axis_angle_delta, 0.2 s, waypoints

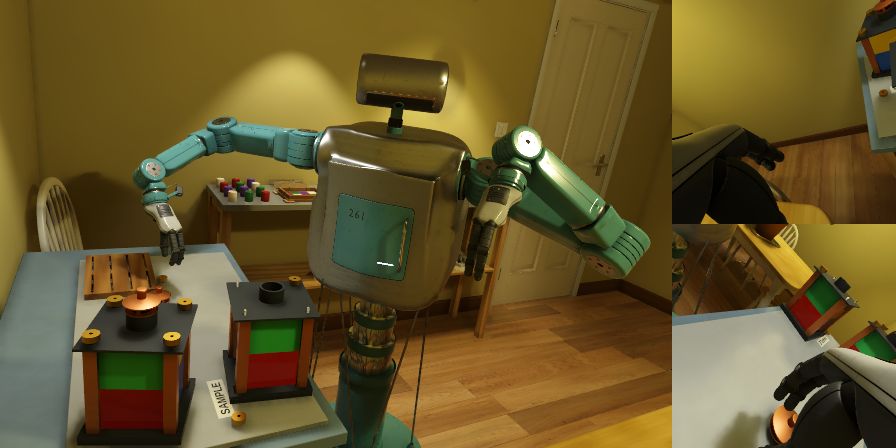R 321 -478 889, 0 1 -100, 42 91 1, 49, tips 15 15 124, 24 79 126, 7 78 126. L 379 285 1100, 0 0 -100, -100 0 0, 96, tips 15 12 123, 21 -106 124, 4 -106 125. Base. Camera 1226 361 1384, -88 -37 -29, -42 90 11

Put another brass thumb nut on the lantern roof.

right position: -2.1 -4.1 -2.9; rotation: -0.11 0.03 -0.99 4.5; gripper: 4.9; thumb: 0.0 0.0 0.0; index: 0.0 0.0 0.0; middle: 0.0 0.0 0.0
left position: 0.0 0.0 0.0
base: 0.0 0.0 0.0
